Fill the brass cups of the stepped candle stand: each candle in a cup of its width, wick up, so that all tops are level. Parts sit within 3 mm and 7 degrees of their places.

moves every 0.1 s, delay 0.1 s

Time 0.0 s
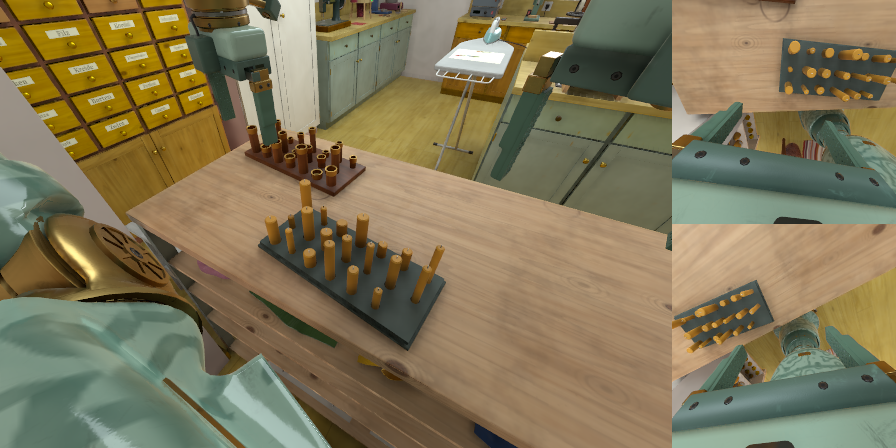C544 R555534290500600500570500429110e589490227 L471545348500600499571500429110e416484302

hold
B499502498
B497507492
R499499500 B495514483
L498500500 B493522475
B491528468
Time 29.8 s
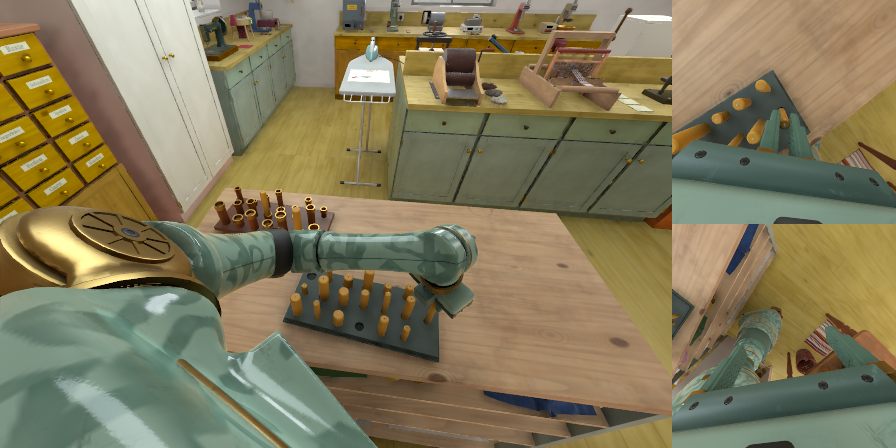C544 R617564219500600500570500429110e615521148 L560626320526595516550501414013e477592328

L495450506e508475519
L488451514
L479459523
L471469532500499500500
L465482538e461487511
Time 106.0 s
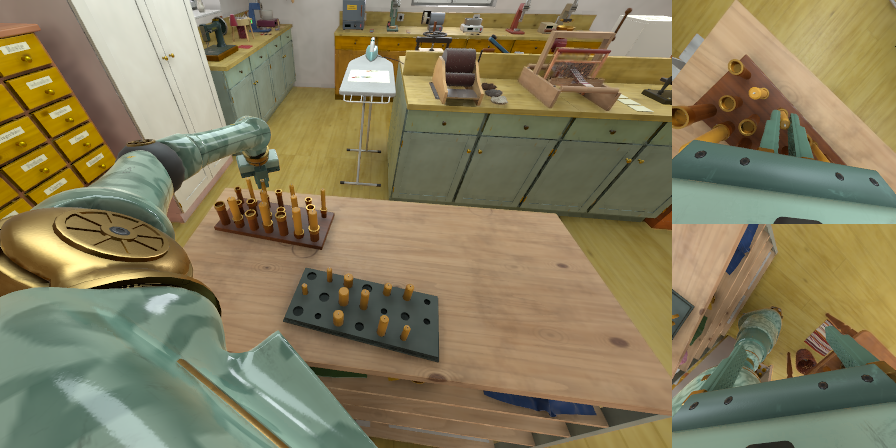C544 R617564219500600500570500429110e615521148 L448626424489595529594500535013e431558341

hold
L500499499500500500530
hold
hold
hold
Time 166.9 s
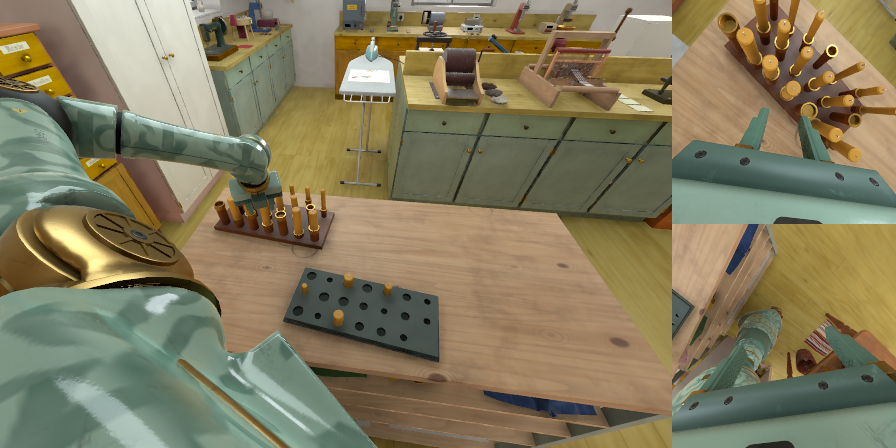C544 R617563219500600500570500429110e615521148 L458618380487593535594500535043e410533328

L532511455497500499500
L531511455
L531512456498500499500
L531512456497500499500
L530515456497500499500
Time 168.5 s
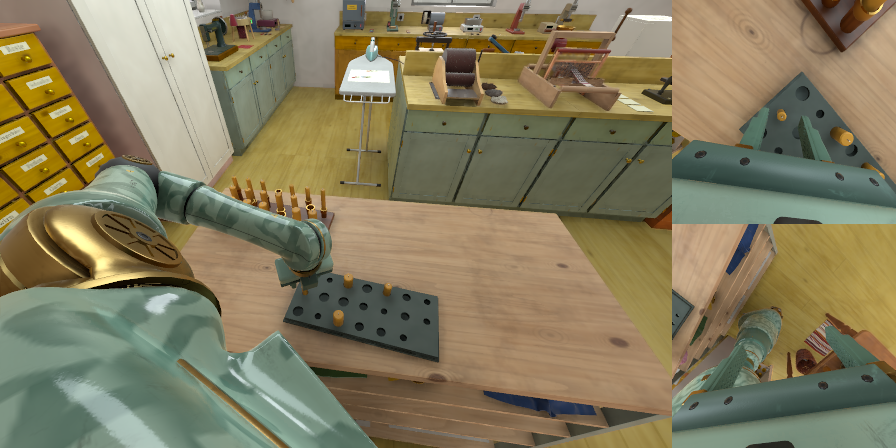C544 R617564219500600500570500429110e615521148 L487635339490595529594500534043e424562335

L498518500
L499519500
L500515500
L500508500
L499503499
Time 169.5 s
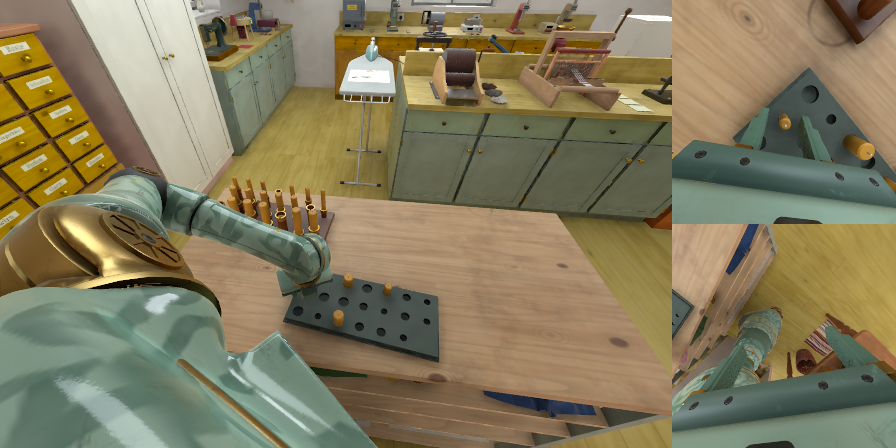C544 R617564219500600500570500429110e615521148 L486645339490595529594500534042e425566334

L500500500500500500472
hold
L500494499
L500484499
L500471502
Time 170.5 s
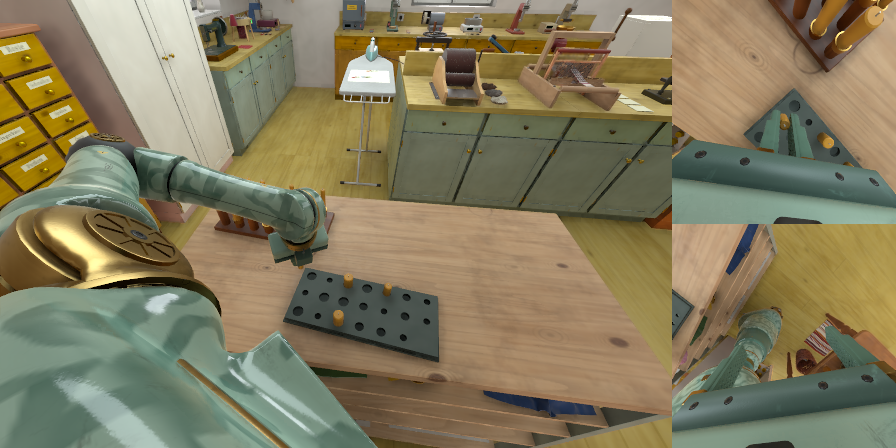C544 R617564219500600500570500429110e615521148 L484622348489595529593500535013e420553335

L485480547500497500500
L484484550501497500500
L483487550501497500500
L483490550500496500500
L483492550500496500500
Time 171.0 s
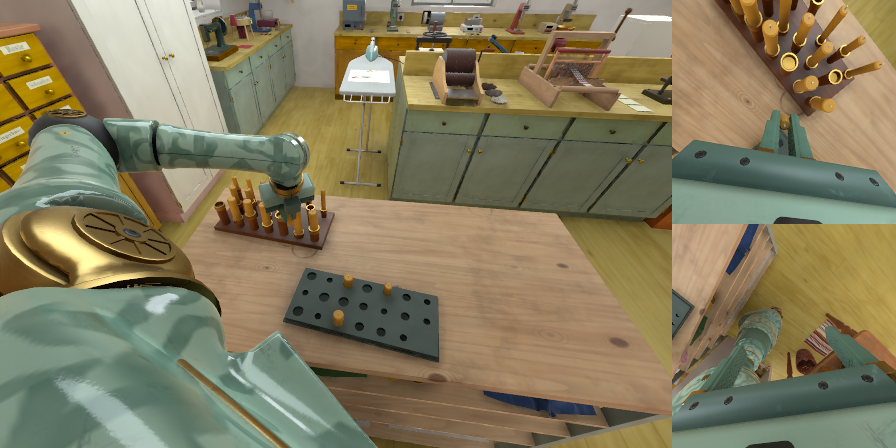C544 R617564219500600500570500429110e615521148 L475613374488595528591500541013e416544334

L483493551501497500500
L483495551501497500500
L483497551501497501500
L484499550501497501500
L484503550501496500500
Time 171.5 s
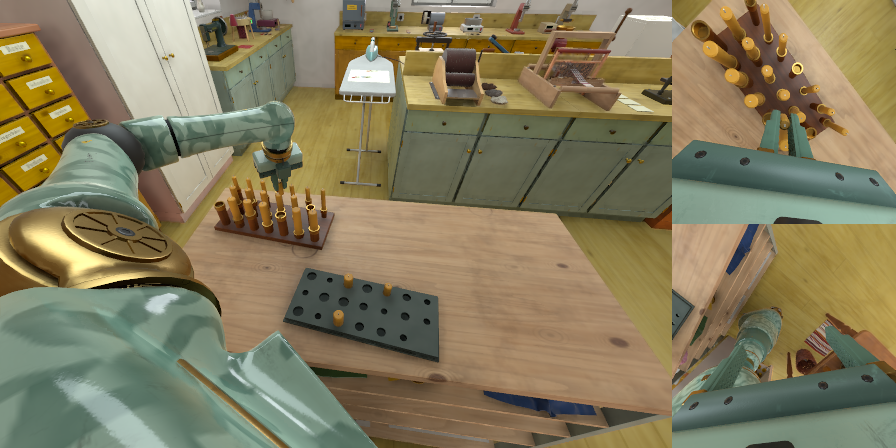C544 R617564219500600500570500429110e615521148 L467610402486595526588500547013e421549337

L485509545501497500500
L488517535501498501500
L492520523
L497519510501499501500
L499515501
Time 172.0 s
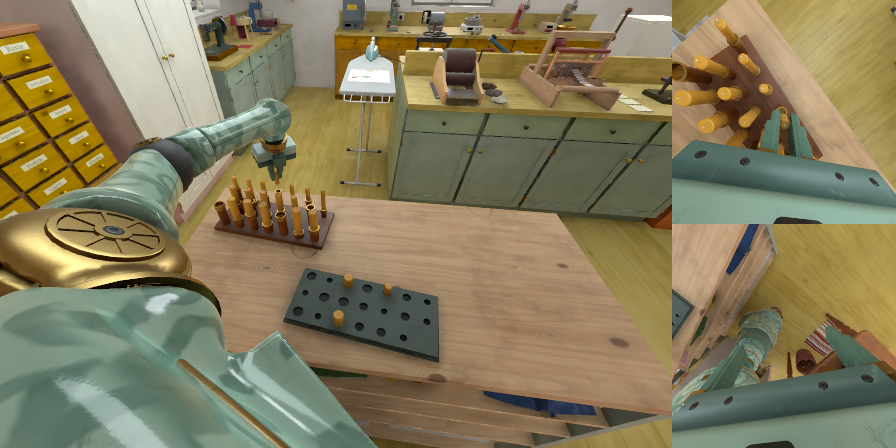C544 R617564219500600500570500429110e615521148 L460617421485595526586500551013e435558342

L500510499
L500506499
hold
hold
hold
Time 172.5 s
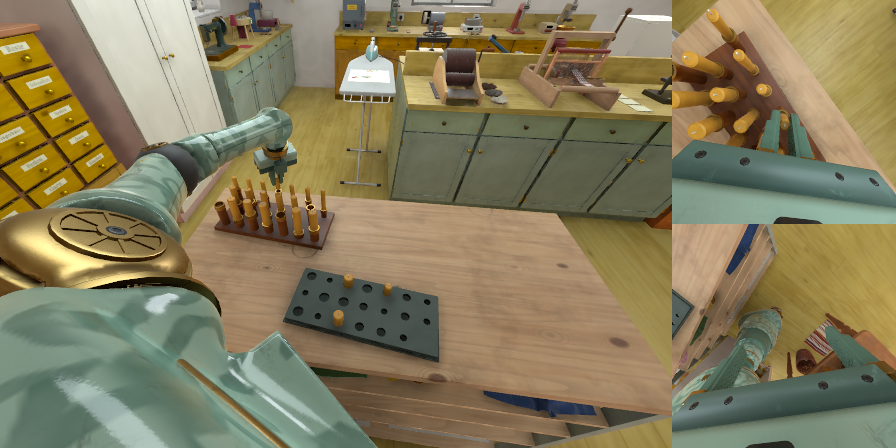C544 R617564219500600500570500429110e615521148 L460621421484595526586500551013e436560342

L500501500
L499504499
L499507499
L499509500
L500513500
L500514499
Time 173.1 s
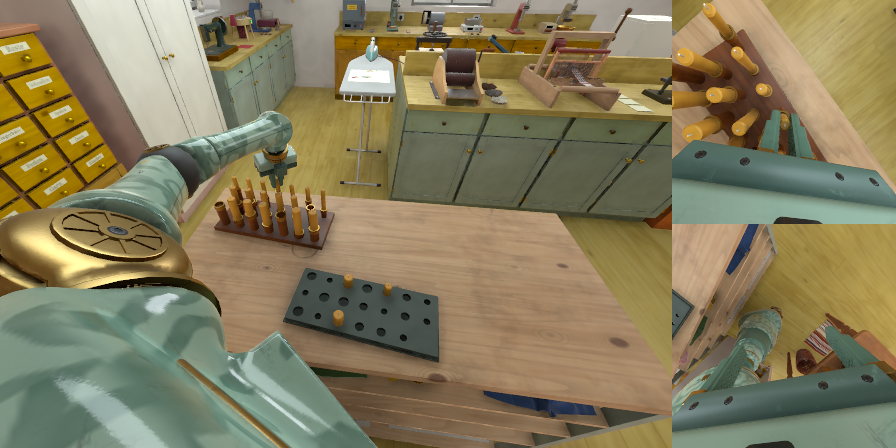C544 R617564219500600500570500429110e615521148 L460623421484595526586500551013e437561342

L500511499
hold
L500504500
L500502500
L500501500
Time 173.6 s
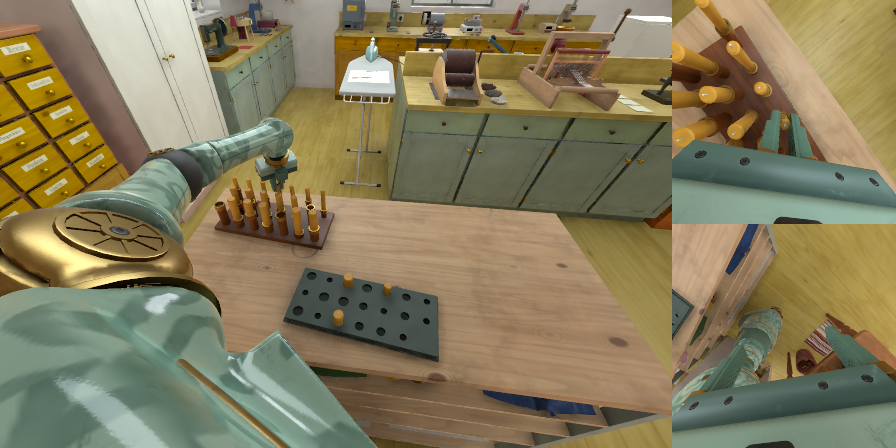C544 R617564219500600500570500429110e615521149 L460626421484595527586500551013e437562342

hold
hold
L500501500500500500530
hold
hold
hold
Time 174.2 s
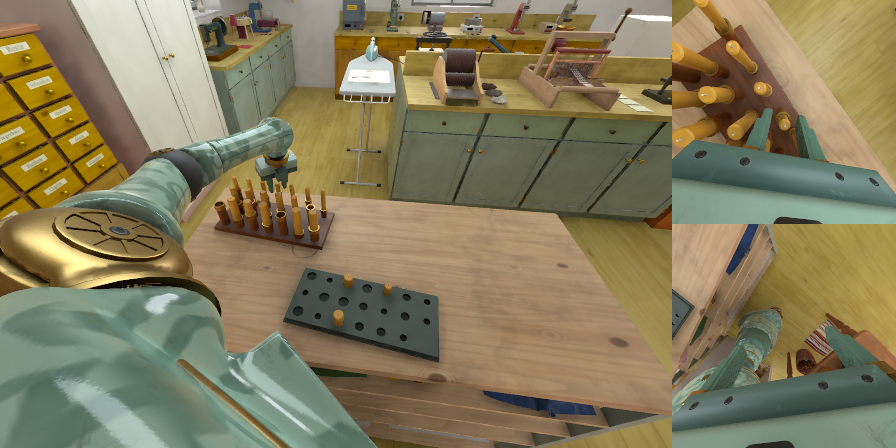C544 R617564219500600500570500429110e615521148 L460627421484595526586500551043e438562342

L500493499
L500484499
L502474499500504499500
L504467496498512499500
L511469488497517499500e484482498
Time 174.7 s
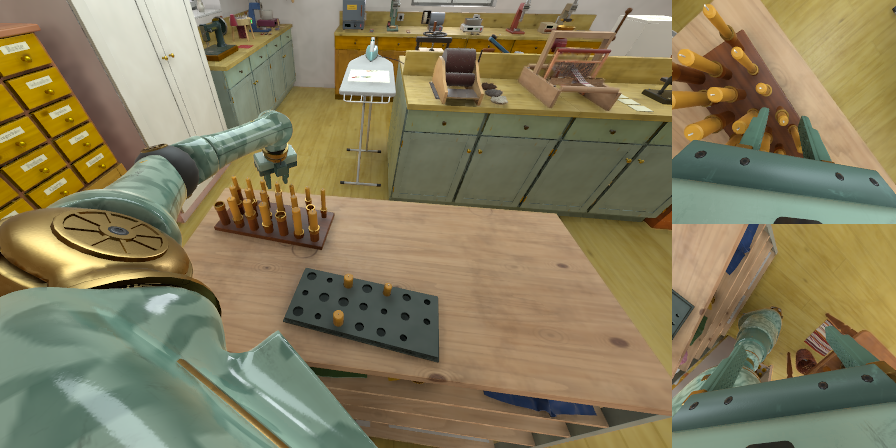C544 R617564219500600500570500429110e615521148 L461620421485595527587500549043e435560342

L522476478496519499500
L531485469496519499500
L536493463496519499500
L537500461496519499500
L536505462496519500500
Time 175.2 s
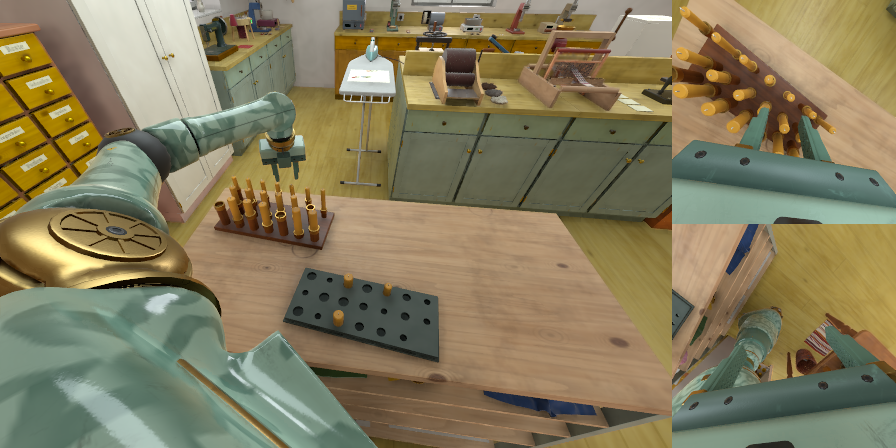C544 R617564219500600500570500429110e615521148 L473609408496597524599500517043e427553340

L537508462495519500500
L538509461495519500500
L537510461495519500500
L536510462496518500500
L537511462496518501500
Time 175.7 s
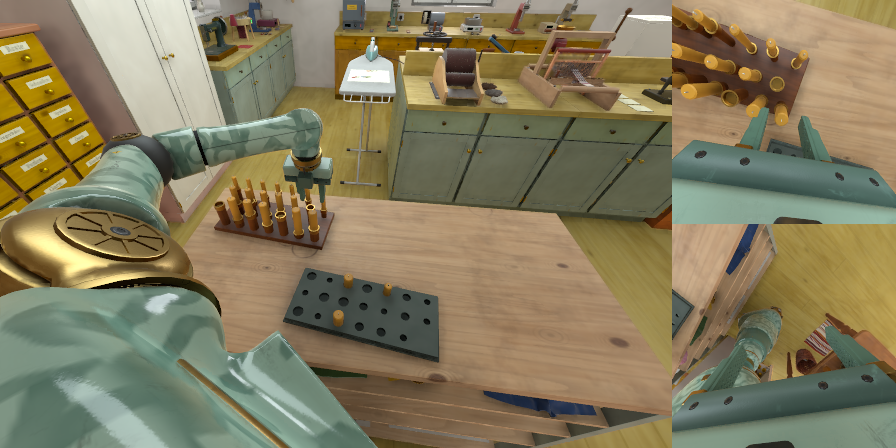C544 R617564219500600500570500429110e615521148 L493613387503598517598501481043e429555340

L536512462496519501500
L535511463496519501500
L535512462496519501500
L536512462497518502500
L536513462497518502500
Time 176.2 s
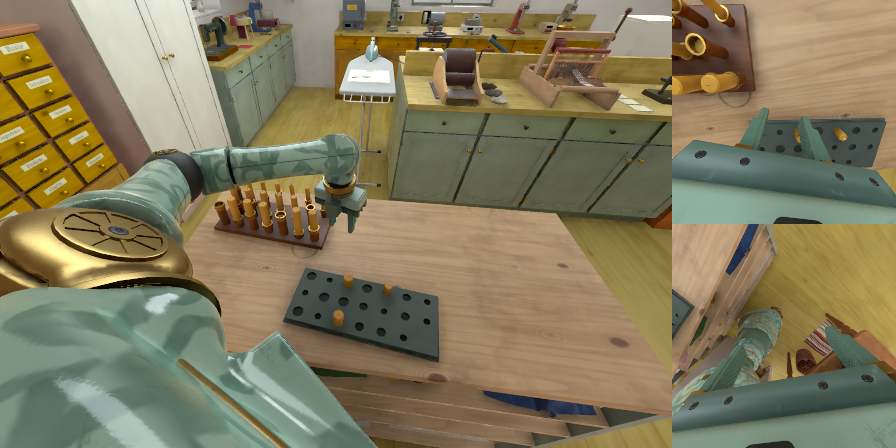C544 R617564219500600500570500429110e615521148 L512619366505599509586500448043e439564342

L535513463497518502500
L535514462497519502500
L533515464497519503500
L531517466497519503500
L525518473498515502500
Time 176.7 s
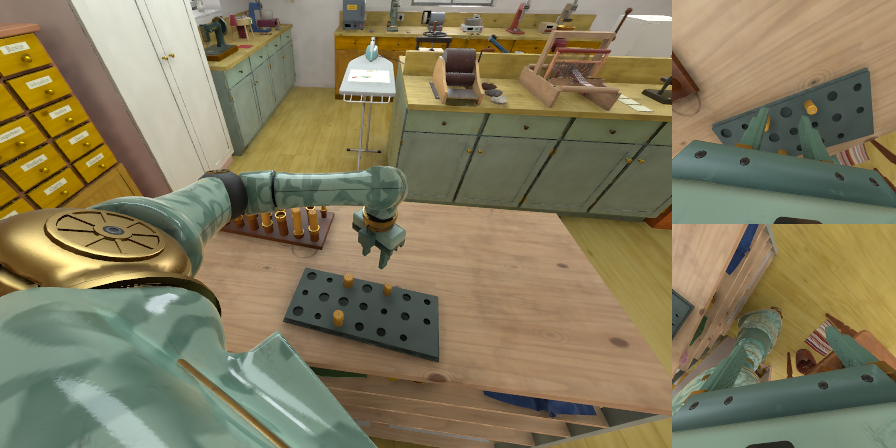C544 R617564219500600500570500429110e615521148 L531627346502600503562501422043e457573342

L514517484499509501500
L506514492
L501509497500501500500
L500505500
hold
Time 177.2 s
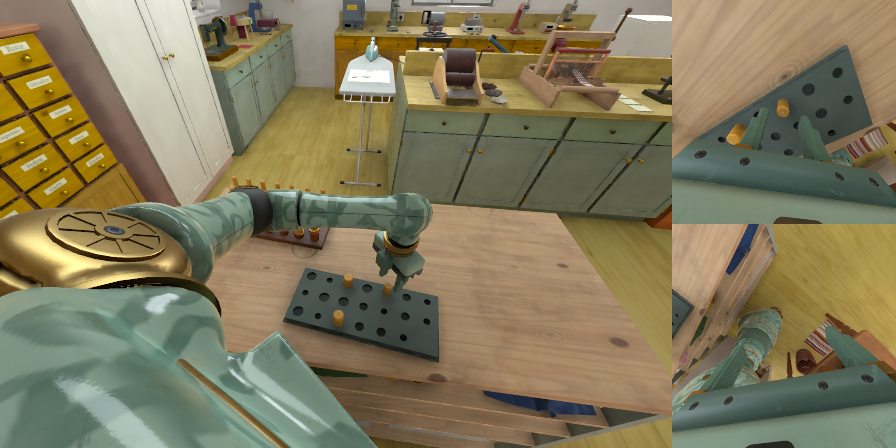C544 R617564219500600500570500429110e615521148 L539635338500600501549501413043e466579339

hold
hold
L499506500
L498513500
L499517500
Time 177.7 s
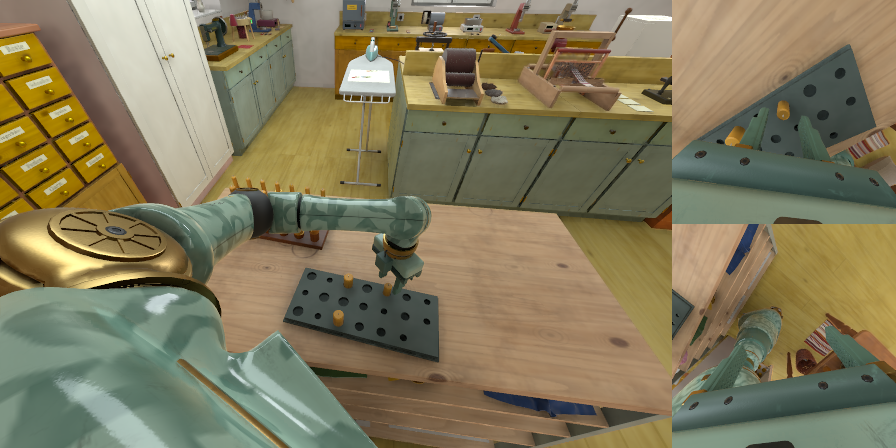C544 R617564219500600500570500429110e615521148 L538637338500600501549501413043e466580339

L499518500
L499513500
L500507500
hold
hold
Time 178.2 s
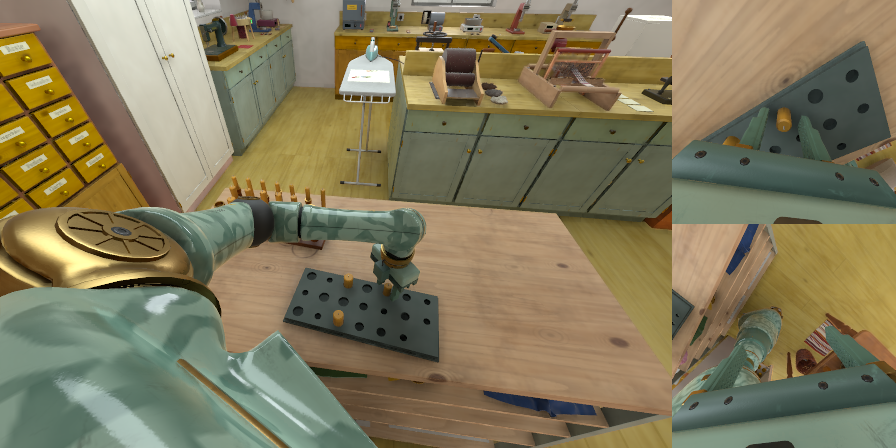C544 R617564219500600500570500429110e615521148 L538644338500600501549501413043e466583337

hold
L499500500500500500460
L499500500500500500460
L500500500500500500478
hold
L500494500
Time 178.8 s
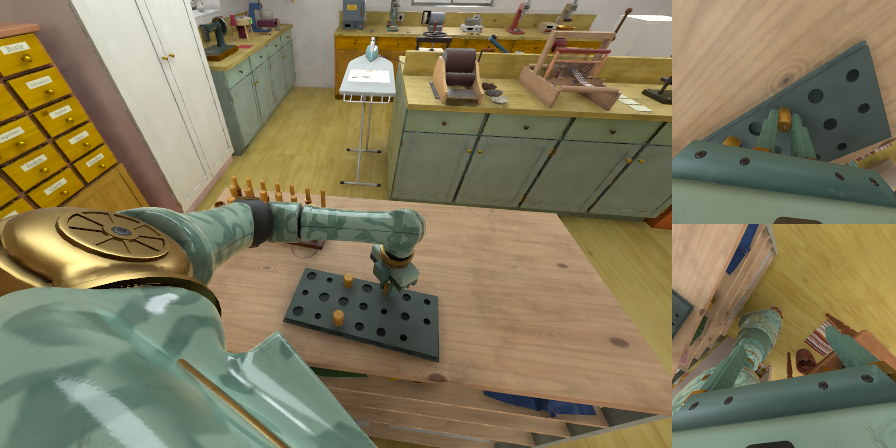C544 R617564219500600500570500429110e615521148 L538644338500600501549501413018e466583337

L500483500
L497472503
L493463509
L485462518
L477466528e478481509
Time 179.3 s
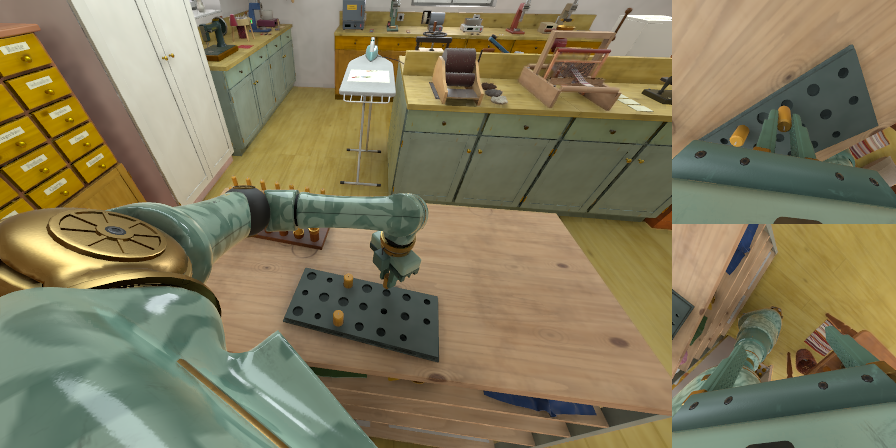C544 R617564219500600500570500429110e615521148 L537633340500600501549501413018e464577340

L470472536
L467477539
L467481540500499500500
L467483541
L466486541
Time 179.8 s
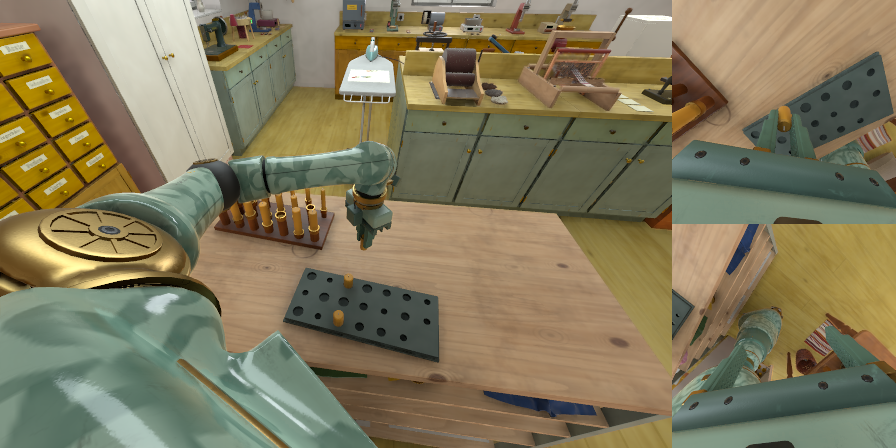C544 R617564219500600500570500429110e615521148 L522619359500600500550500413018e450567344

L466487541
L465488541
L465490541
L465493542500499501500
L465496542
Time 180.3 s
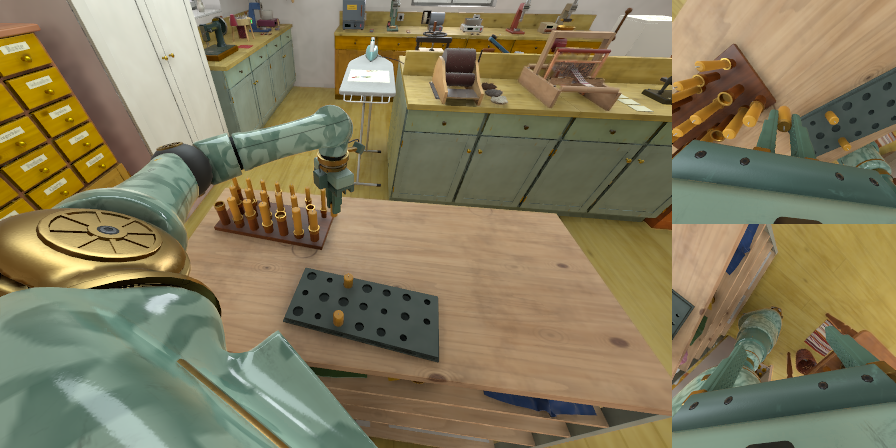C544 R617564219500600500570500429110e615521148 L503612381500600500550500413018e441560344

L469503537
L475511529
L484516519
L493518509
L498516502
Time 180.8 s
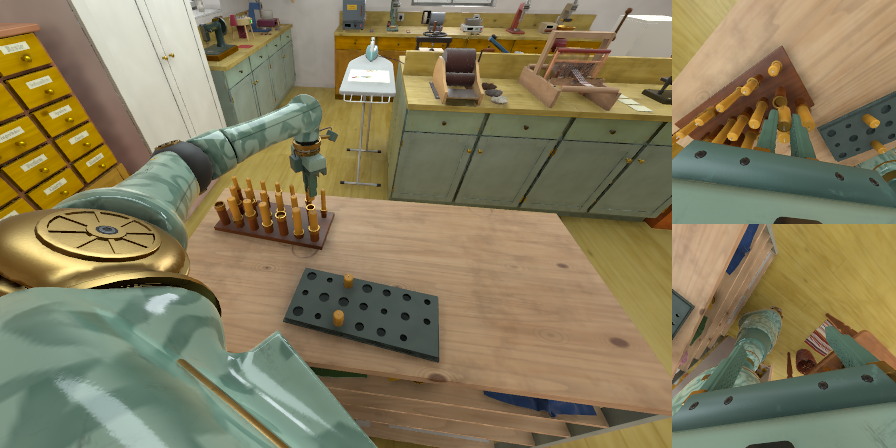C544 R617564219500600500570500429110e615521148 L488615399500600499551499414018e442560344

L500510499
L501505499
hold
hold
hold
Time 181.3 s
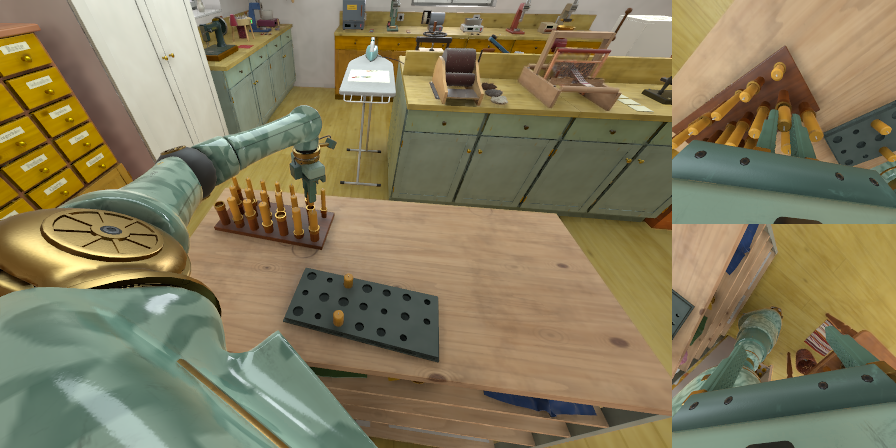C544 R617564219500600500570500429110e615521148 L488620400500600500551500414018e442562343

L499502499
L498504499
L498507499
L499509500
L500512500
L500514500
